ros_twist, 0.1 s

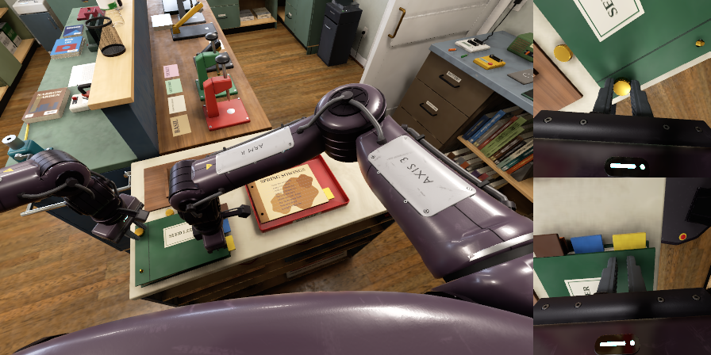R 347 109 46, 0 0 -100, -97 -23 0, 13. L 392 340 53, 1 0 -100, -93 38 -1, 23. Base. Head -6 55. Camera 127 -5 660, 57 -6 -82, -10 -100 0

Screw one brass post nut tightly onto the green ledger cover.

right_twist: {linear: {x: 0.000, y: 0.000, z: 0.000}, angular: {x: 0.00, y: 0.00, z: 0.00}}
right_gripper: {position: 0.013}
left_twist: {linear: {x: 0.000, y: 0.000, z: 0.000}, angular: {x: 0.00, y: 0.00, z: 0.00}}
left_gripper: {position: 0.038}
cmd_vel: {linear: {x: 0.000, y: 0.000}, angular: {z: 0.00}}
head: {pan: 0.00, tilt: 0.00}
